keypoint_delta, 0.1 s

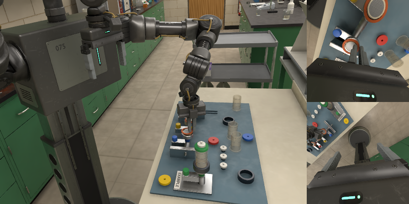R -154 242 701, 0 100 0, -62 0 -78, 110. L 111 622 912, 0 100 0, 99 0 11, 7. Camera 738, -4 46 89, 100 9 0

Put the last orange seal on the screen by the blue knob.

R500500500500500500500500500 L500500500514500502487500498
